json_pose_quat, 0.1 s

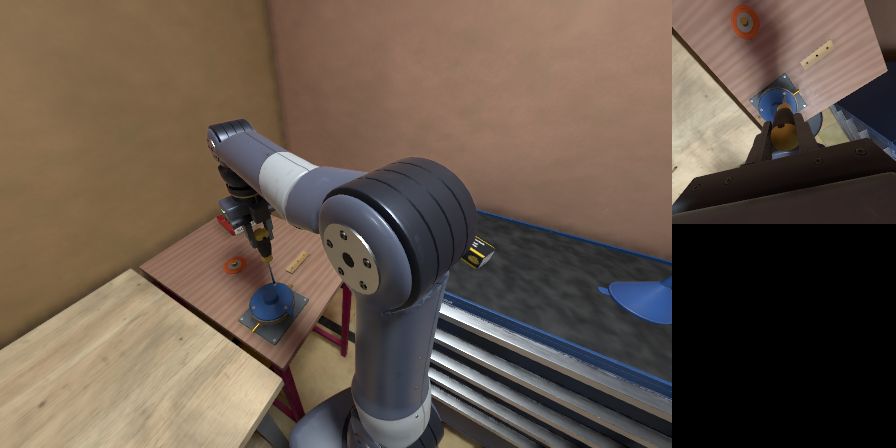R 454 125 238, 1 -1 -100, 32 -95 1, 31. Base. Camera 19 121 612, 71 -30 -64, -39 -92 0
{"arm": {"position": [0.454, 0.125, 0.238], "rotation": [0.004, 0.987, 0.162, 0.004], "gripper": 0.031}, "base": [0.000, 0.000, 0.000]}

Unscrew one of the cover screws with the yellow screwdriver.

{"arm": {"position": [0.455, 0.124, 0.238], "rotation": [0.002, 0.995, -0.097, 0.006], "gripper": 0.021}}
